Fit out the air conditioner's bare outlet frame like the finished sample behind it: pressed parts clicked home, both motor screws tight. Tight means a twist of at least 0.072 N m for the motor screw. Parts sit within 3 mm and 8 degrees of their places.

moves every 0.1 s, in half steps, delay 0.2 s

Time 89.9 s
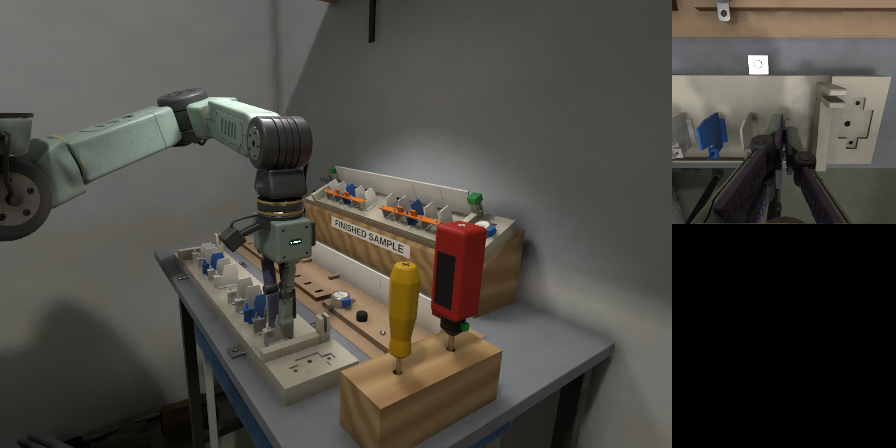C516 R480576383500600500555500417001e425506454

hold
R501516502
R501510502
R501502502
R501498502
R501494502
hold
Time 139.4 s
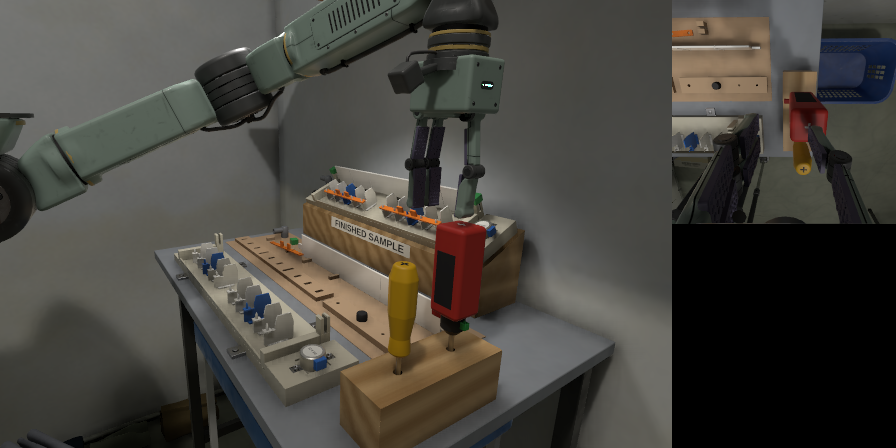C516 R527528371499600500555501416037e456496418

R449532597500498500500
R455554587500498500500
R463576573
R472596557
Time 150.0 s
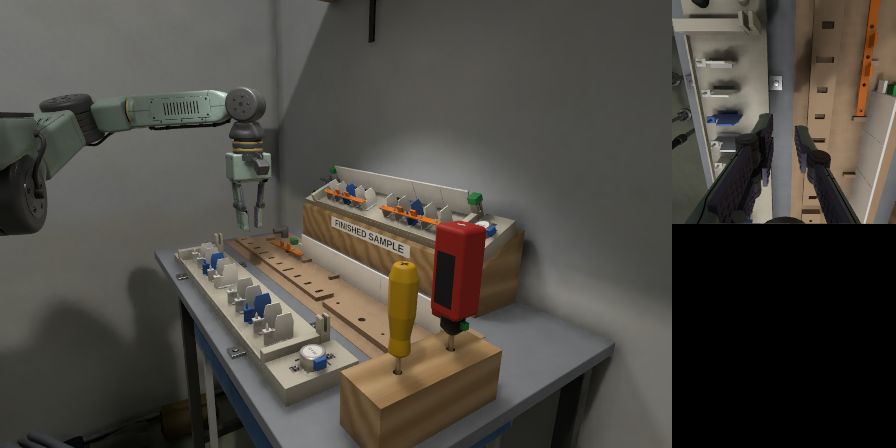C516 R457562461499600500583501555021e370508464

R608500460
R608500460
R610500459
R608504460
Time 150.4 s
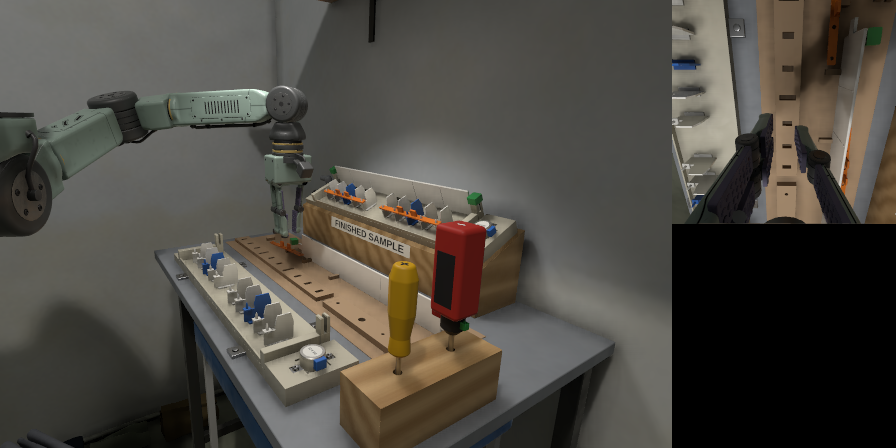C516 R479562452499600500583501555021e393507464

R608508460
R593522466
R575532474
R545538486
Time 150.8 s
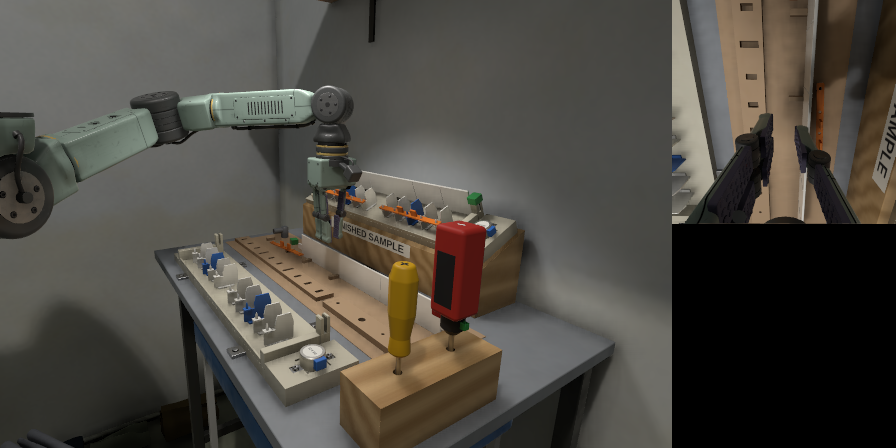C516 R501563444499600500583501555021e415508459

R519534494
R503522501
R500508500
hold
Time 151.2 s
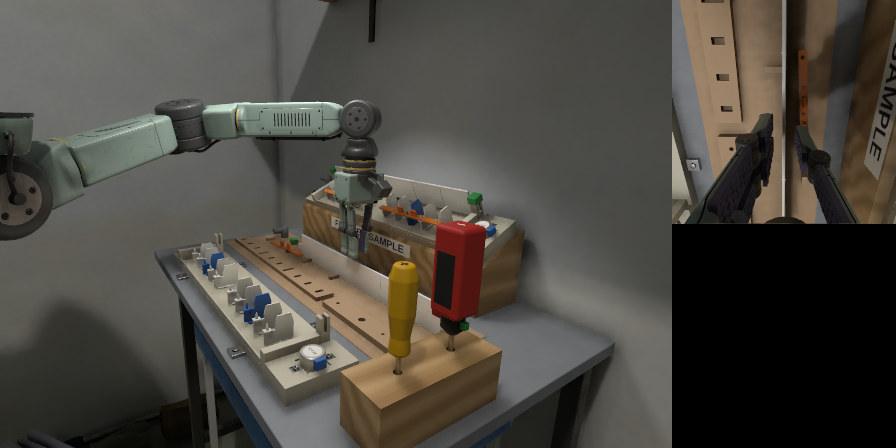C516 R510570441499600500583501555021e421512458

hold
R498510501
R498520501
R500534500
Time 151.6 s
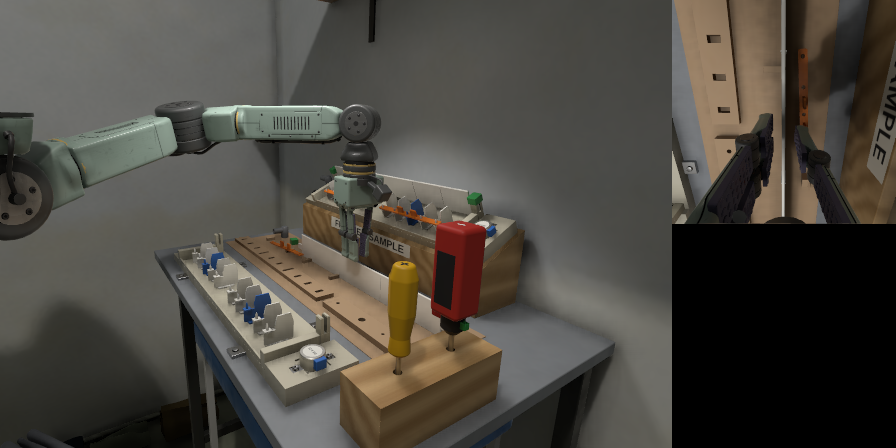C516 R510571441500600500583500555021e421512458

R500538500
R500534500
R500522500
R500512500
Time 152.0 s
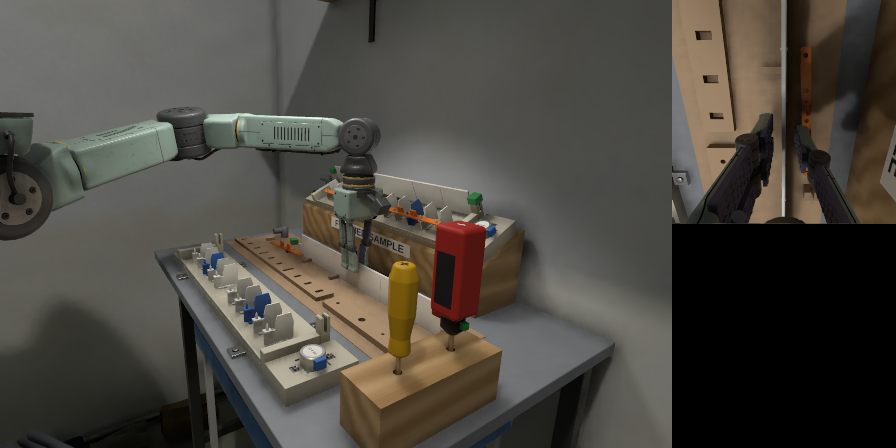C516 R510578441500600500583500555021e421515459

hold
hold
R499500498500500500478
hold
R500500500
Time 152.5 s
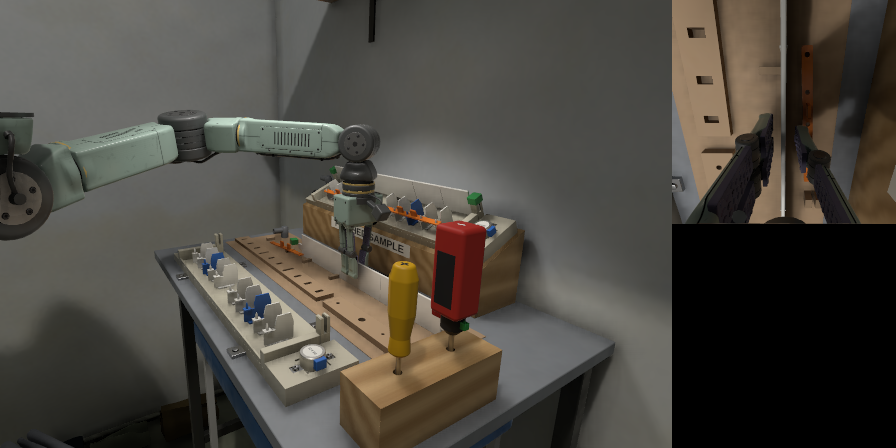C516 R509579441500600500583500555021e421516459

hold
hold
hold
hold
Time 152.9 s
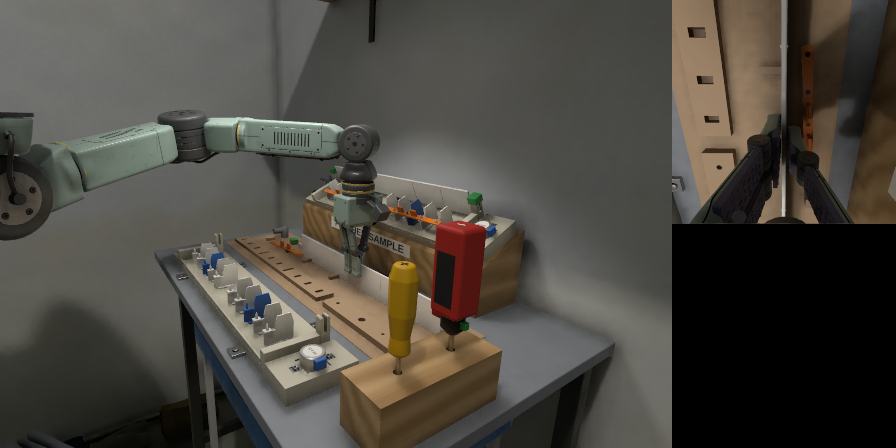C516 R509579441500600500583500555003e421516459

hold
hold
hold
R500488500
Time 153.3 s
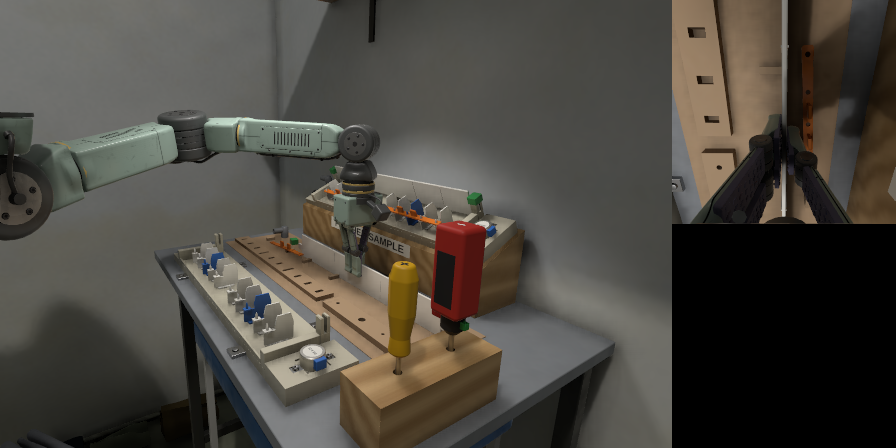C516 R509579441500600500583500555003e421516459

R497472499
R493446499
R482426496
R460422490
R435432486
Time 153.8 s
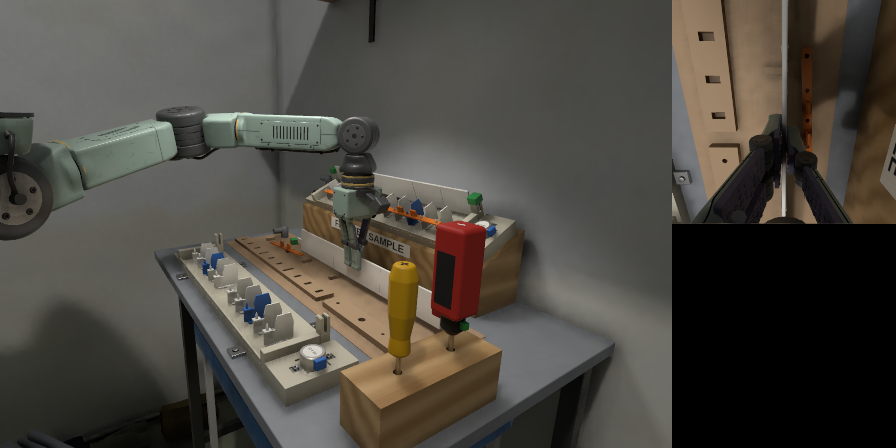C516 R509572441500600500583500555003e419511458

R415452483
R401468479
R395486476
R395496476
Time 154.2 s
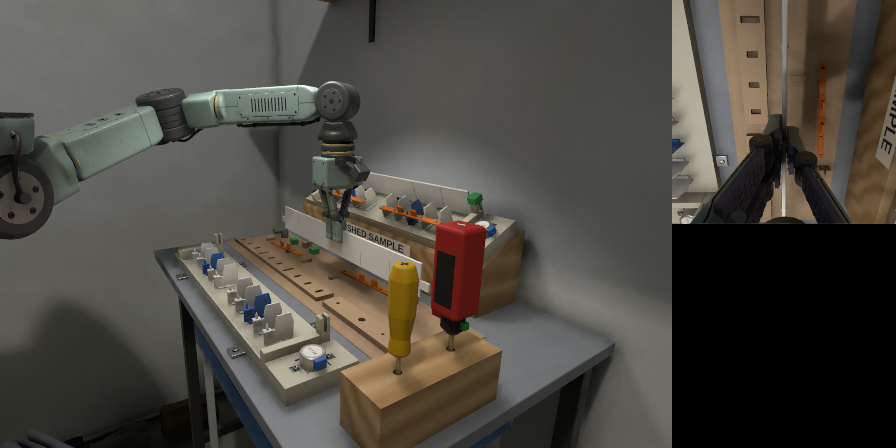C516 R495559438501600501583499555003e405504461

R396502478
R399506479
R411516481
R431528483
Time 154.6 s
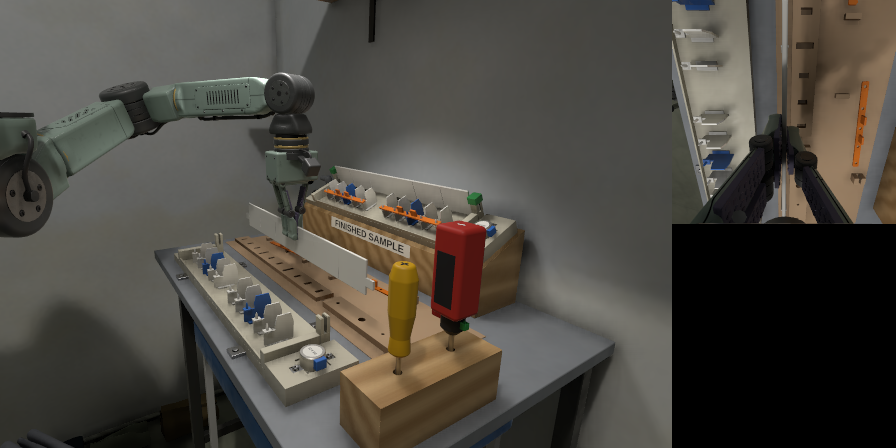C516 R473558433501600501583499555003e386503463

R461532492
R485530497
R497518499
hold
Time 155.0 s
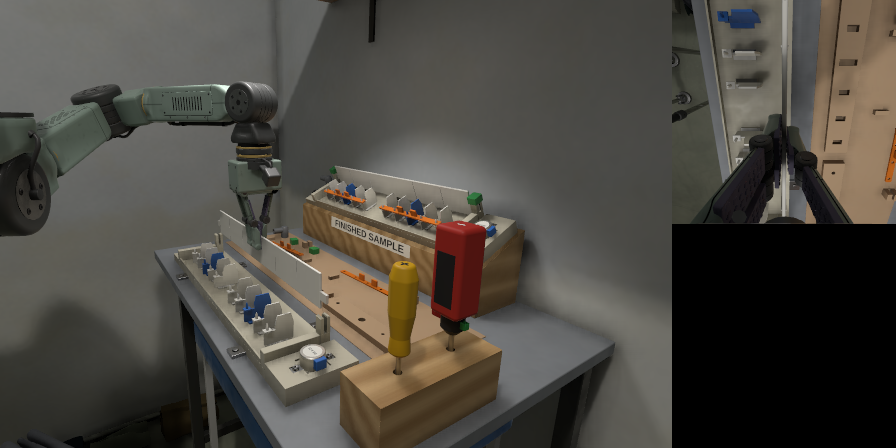C516 R461563430500600500583500555003e377506464

hold
hold
R500506500
R500514500
R499518498
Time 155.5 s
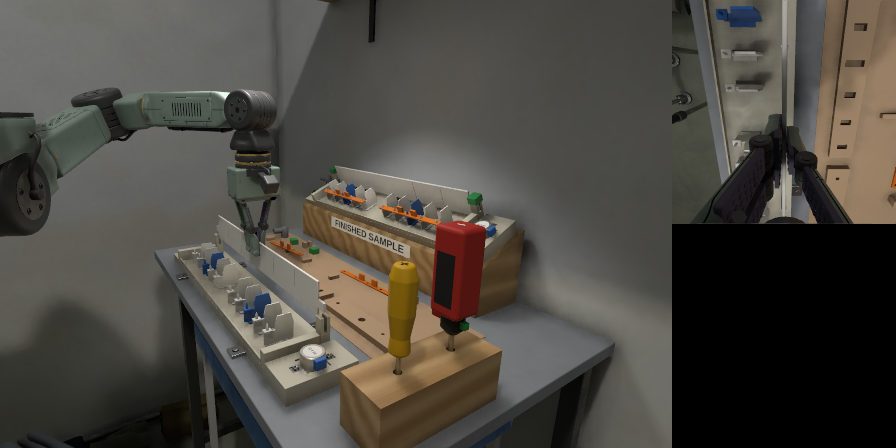C516 R461565430500600500583500555003e377506464

R499516498
R500516500
R500516500
R500516500
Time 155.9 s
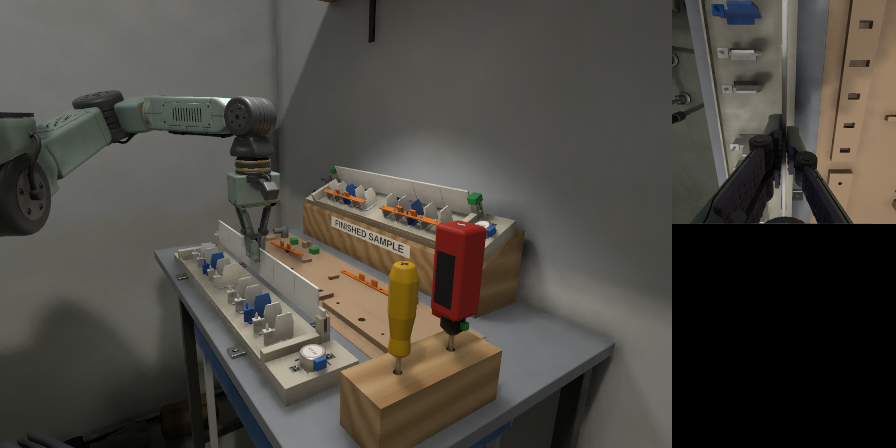C516 R461569430500600500583500555003e377508464

R500516500
R500514500
R500512500
R500508500
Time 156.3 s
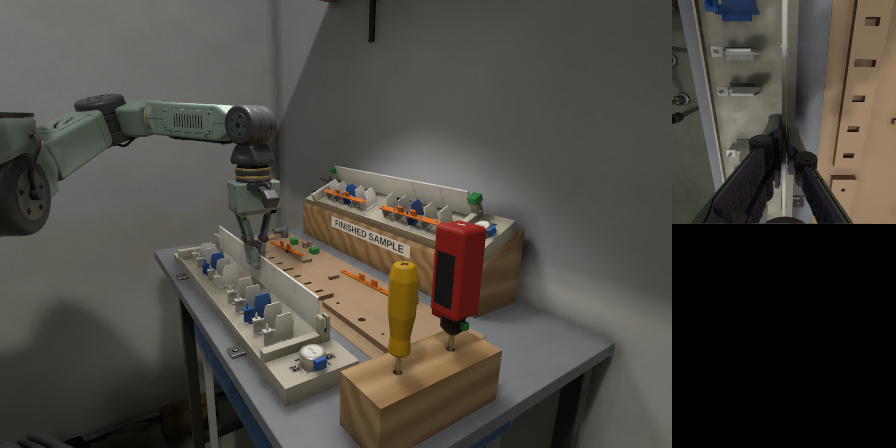C516 R461572430500600500583500555003e378509465

hold
hold
R500500500
R500500500500500500510
hold
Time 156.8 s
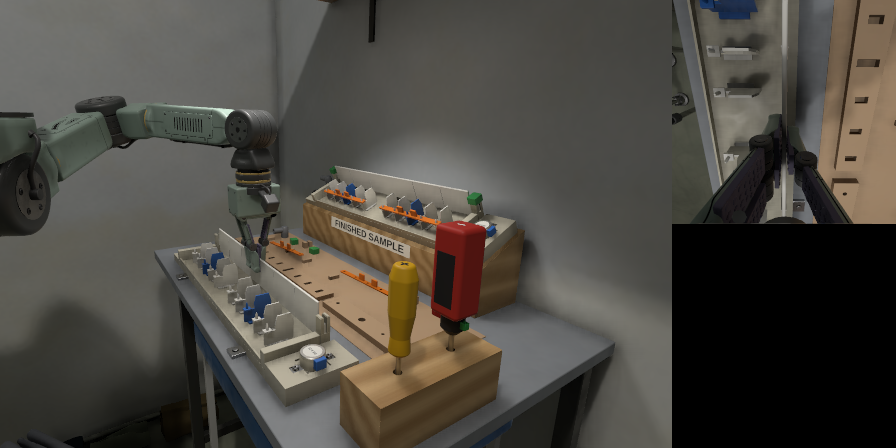C516 R461573430500600500583500555003e378510465

hold
hold
hold
hold
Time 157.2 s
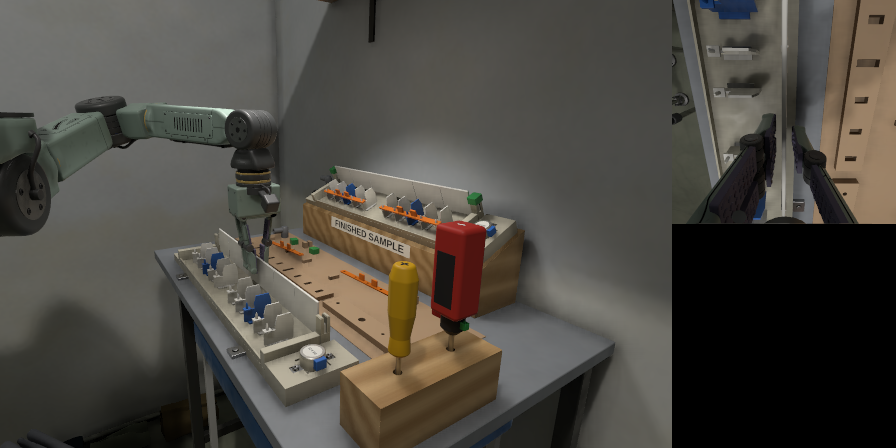C516 R461573430500600500583500555016e378510465

R500486500
R500472500
R500458504
R500458512
R500466537
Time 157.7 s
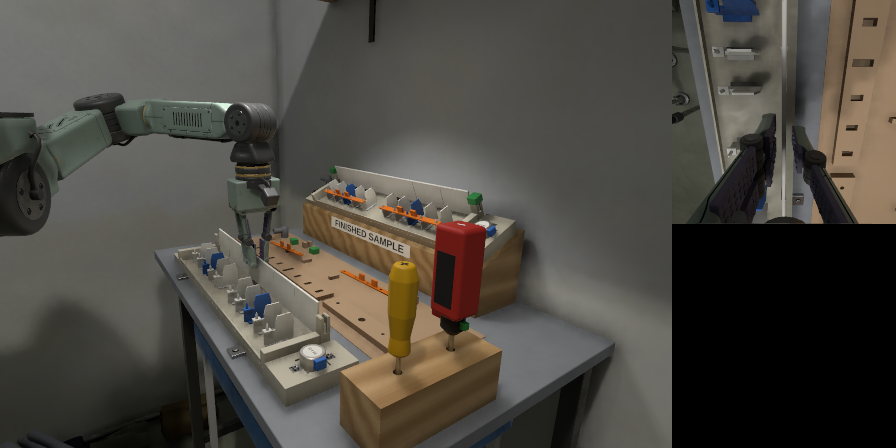C516 R461567431500600500583500555016e377507464

R498480563500500500537
R498494591
R497504602
R497506609
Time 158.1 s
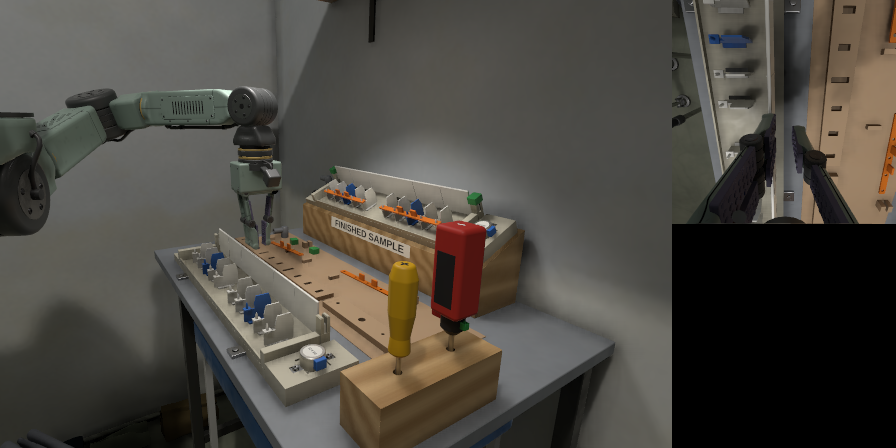C516 R461564445500600500583500555024e373507464

R496506612501502502500
R497506609
R497506609502502499500
R497506609
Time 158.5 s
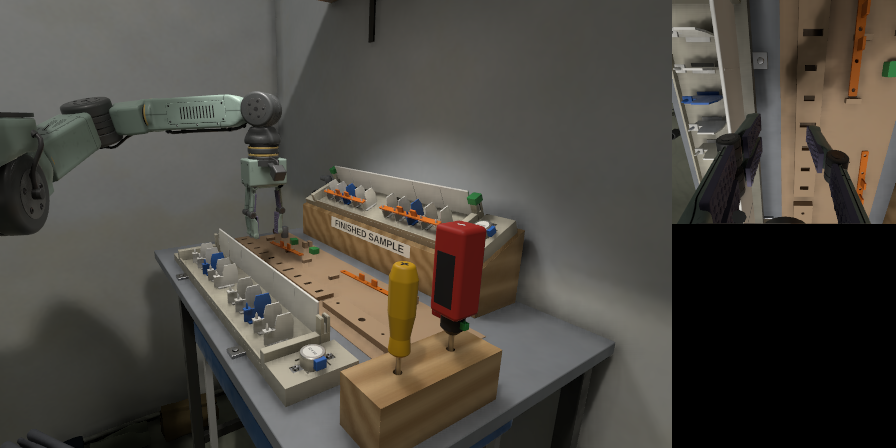C516 R460564464499600499584501555053e370511465

R496504612
R498504611
R499506608503502501500
R499506608
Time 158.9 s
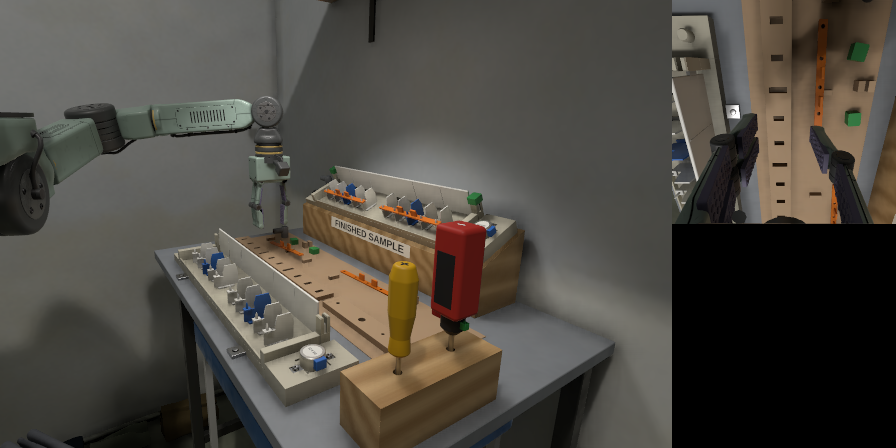C516 R459566490500600499584501554053e372514465

R499506608
R499508608
R499512608
R499524597
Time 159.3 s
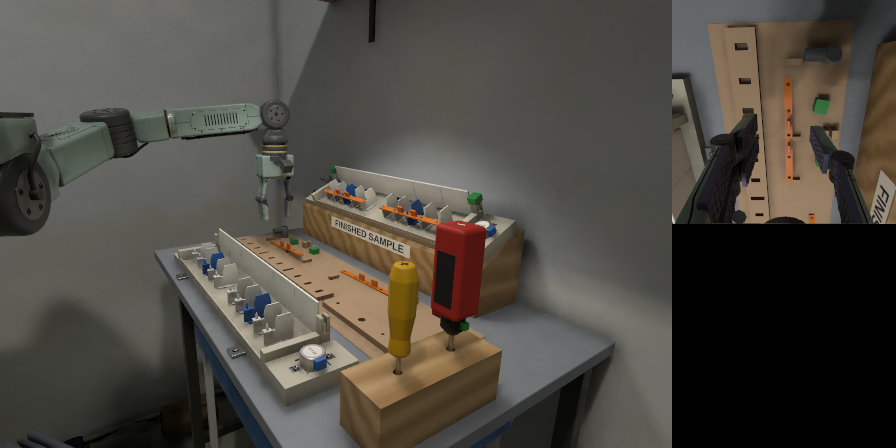C516 R459567512500600499585501553053e380516467

R500534582504502500500
R502536554
R501532527
R502516508502500499500
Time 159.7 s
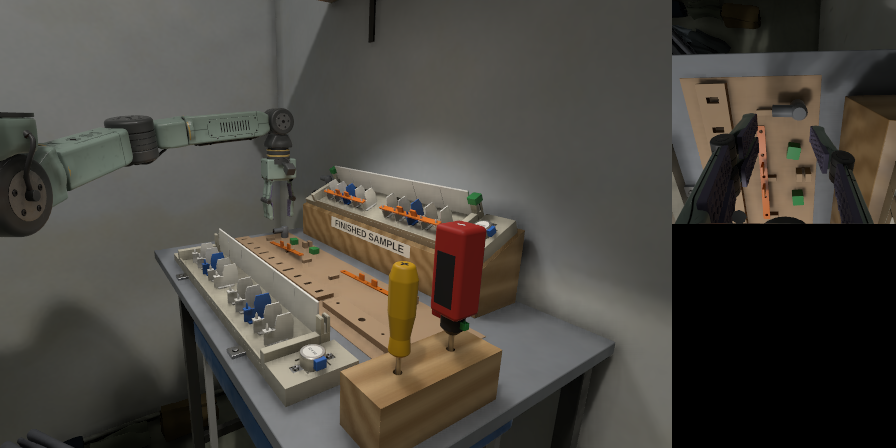C516 R458574526500600499585501553053e391520467

R501506502
hold
hold
R503508496504498503500
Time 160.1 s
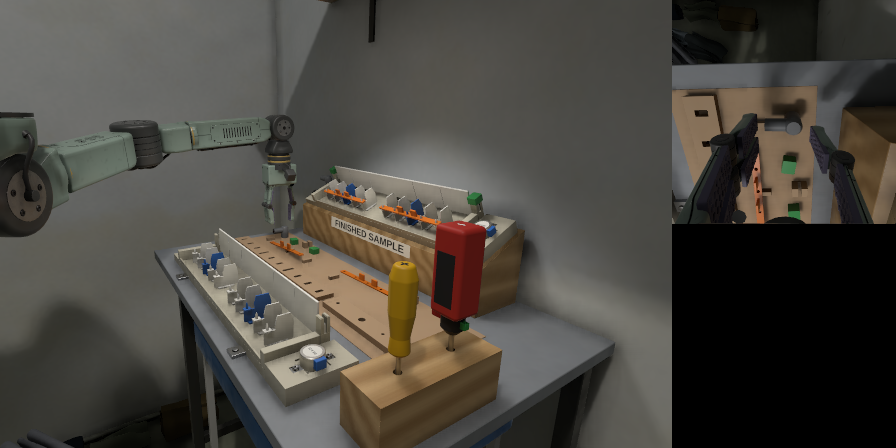C516 R459575527500600500585500553053e391521467

R503516496505496504500
R503524496505496504500
R500528500502498503500
R500526500
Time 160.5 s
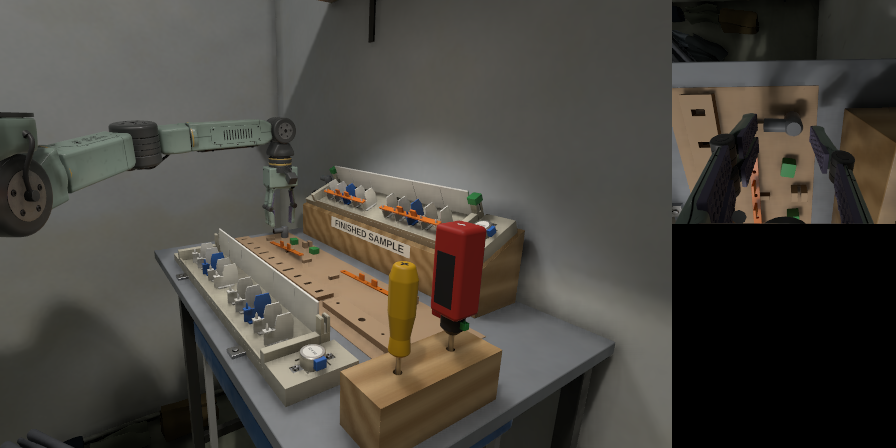C516 R459578526498600502584500554053e391522467

R500522500
R500512500
hold
hold
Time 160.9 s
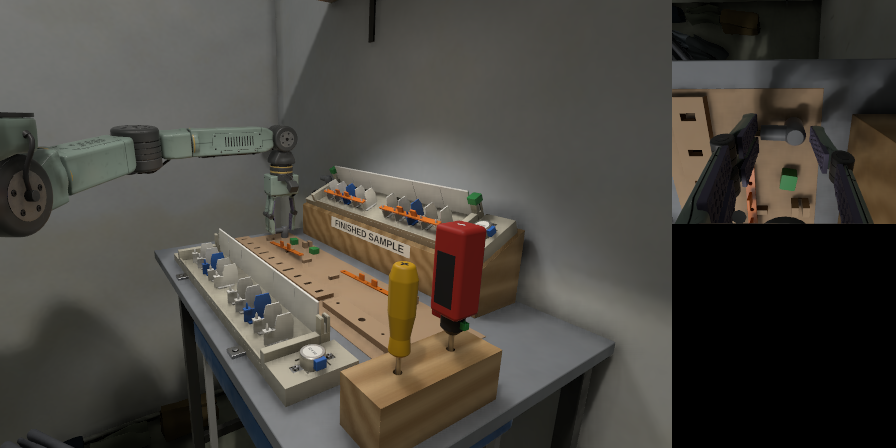C516 R459582526497600503584501554053e391524467

R500500500500500500483
hold
hold
hold
hold
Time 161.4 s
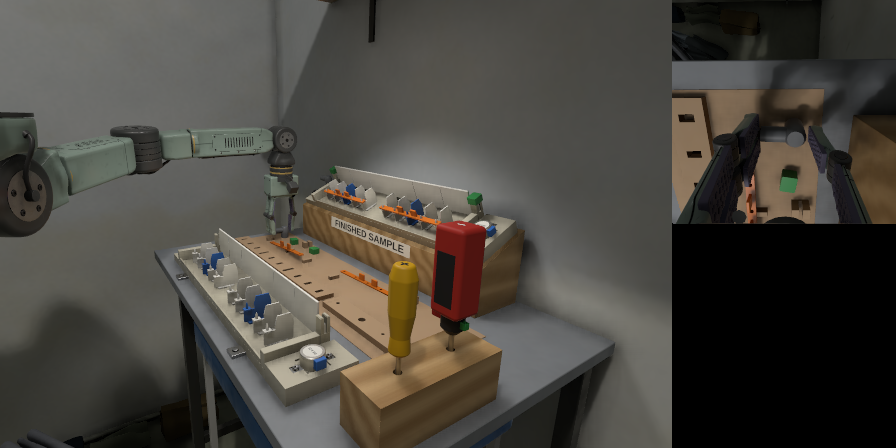C516 R459582526497600503584501554044e391524467

hold
hold
hold
hold
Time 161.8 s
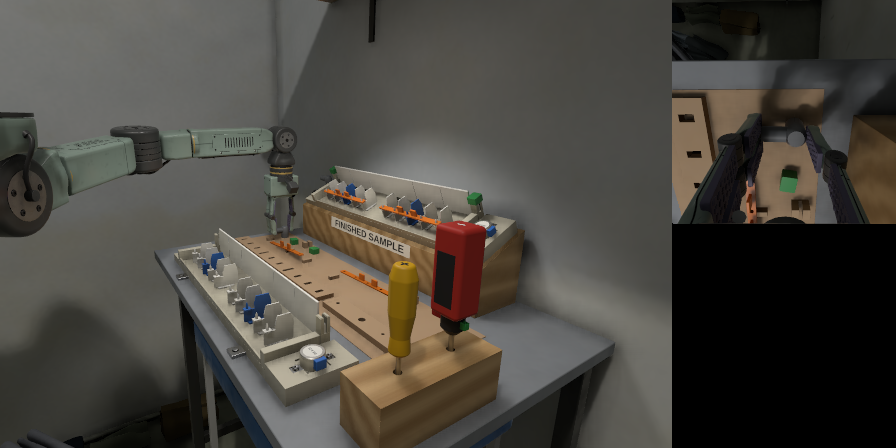C516 R459582526497600503584501554043e391524467

hold
R500488500
R500476500500498500500
R501468502500488500500
R504470503499474498500
R506480503498454497500
R509490504498440497500
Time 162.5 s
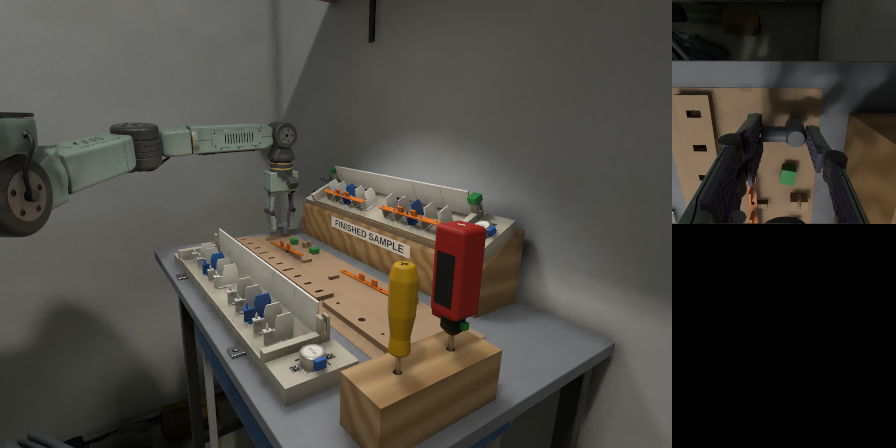C516 R459577527497600502579501561043e392521467

R509502504498440497500
R506514503498450497500
R504522503501470497500
R503524501
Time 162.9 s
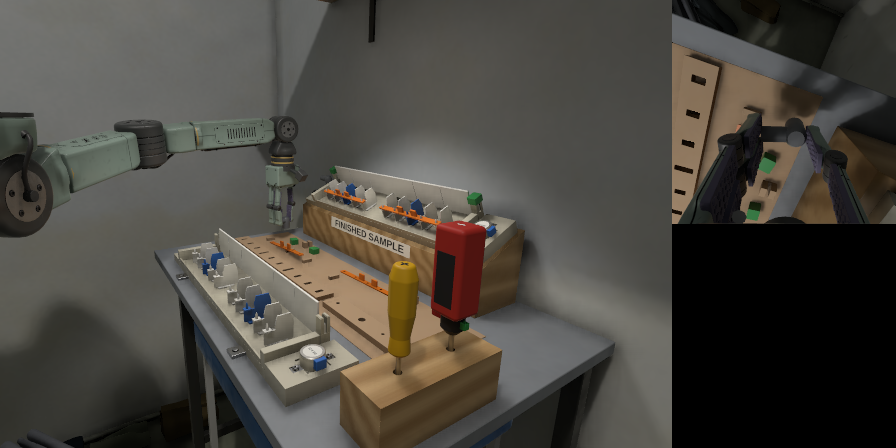C516 R461576527499600500552500585043e394521467

R500514500500498500500
hold
R500500500
hold
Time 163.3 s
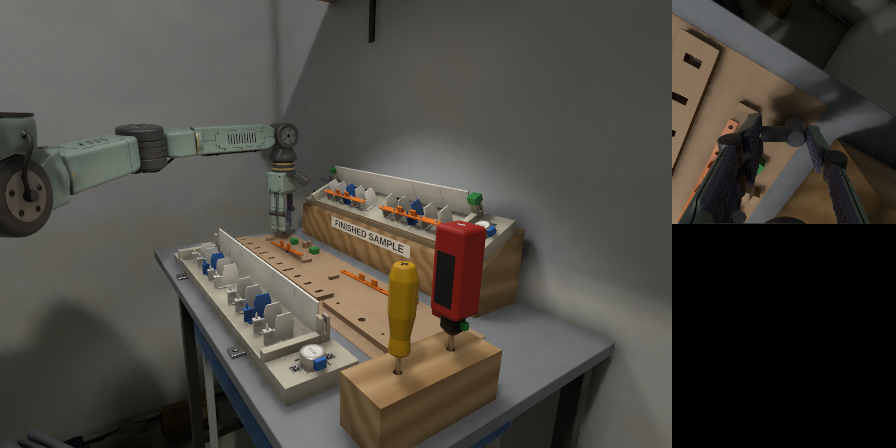C516 R461580528500600500544500590043e394523467

hold
hold
R500502500500500504500
R502506499502500508500
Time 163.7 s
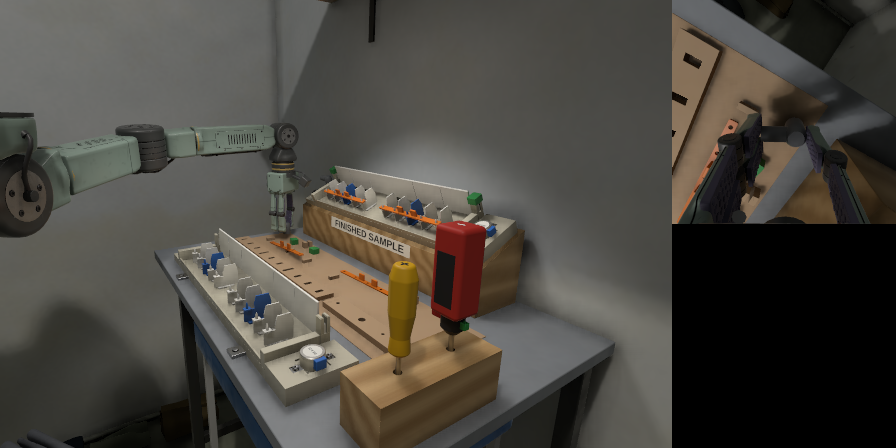C516 R461580527500600500544500590043e394523467

R502510499
R500512500
hold
hold
